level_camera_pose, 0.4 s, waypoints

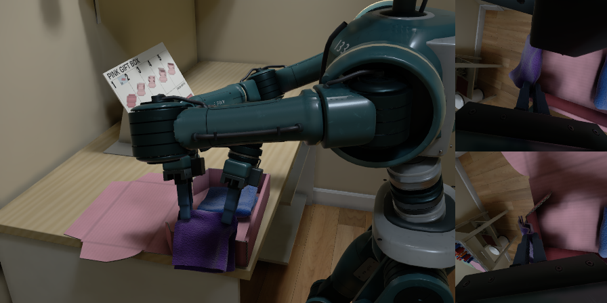R -98 537 809, 7 90 -43, 23 40 89, 8. L -10 536 790, -26 90 -34, 23 40 89, 9. Base. Camera 1441, -1 44 90, 100 2 0
R476634452507590457523540589008 L498634447474590466523540589009 B500500500

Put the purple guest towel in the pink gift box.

R480643469508591460523537590007 L502643464475592469523537590007
